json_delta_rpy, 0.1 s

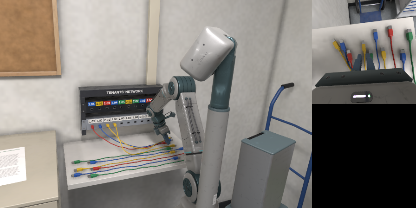R 526 -246 40, -13 -40 -91, -95 30 0, 14. Base. Camera -416 627 660, 74 -61 -30, -62 -78 5

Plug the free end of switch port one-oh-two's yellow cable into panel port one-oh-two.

{"arm": {"position": {"x": 4.3, "y": 11.8, "z": -5.8}}}
